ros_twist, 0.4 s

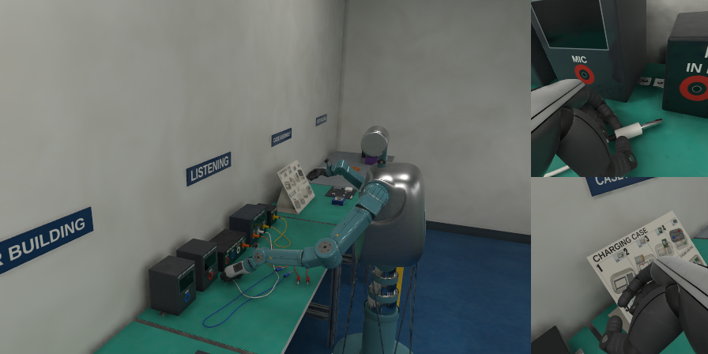R 521 -382 1086, 72 42 -55, 50 -87 0, 7, tips 18 31 106, 18 63 108, 6 44 74. L 622 436 816, 37 -40 -84, -74 -67 0, 1, tips 18 -34 106, 18 -58 107, 6 -43 70. Base. Camera -94 1818 1710, 36 -90 -26, -93 -38 1

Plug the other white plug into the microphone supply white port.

right_twist: {linear: {x: 0.000, y: 0.000, z: 0.000}, angular: {x: 0.00, y: 0.00, z: 0.00}}
right_gripper: {position: 0.008}
right_thumb: {thumb_x: 0.000, thumb_y: 0.000, thumb_z: 0.000}
right_index: {index_x: 0.000, index_y: 0.000, index_z: 0.000}
right_middle: {middle_x: 0.000, middle_y: 0.000, middle_z: 0.000}
left_twist: {linear: {x: -0.021, y: -0.001, z: 0.019}, angular: {x: 0.00, y: 0.00, z: 0.00}}
left_gripper: {position: 0.000}
left_thumb: {thumb_x: 0.000, thumb_y: -0.004, thumb_z: -0.001}
left_index: {index_x: 0.002, index_y: 0.004, index_z: -0.001}
left_middle: {middle_x: 0.000, middle_y: 0.000, middle_z: -0.007}
cmd_vel: {linear: {x: 0.000, y: 0.000}, angular: {z: 0.000}}
